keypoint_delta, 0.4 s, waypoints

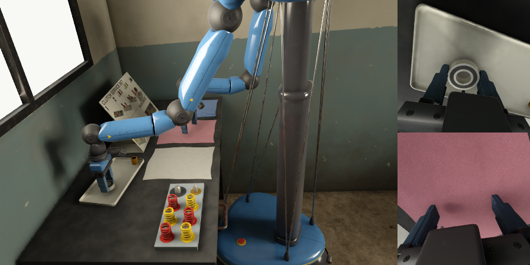R -114 715 1392, 0 100 0, 45 0 90, 94. L -425 715 962, 0 100 0, 8 0 100, 51. Base. Camera 1545, -5 48 88, 100 9 0

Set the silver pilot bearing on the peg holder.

R500500500 L516448496500500495501500507 B500500500
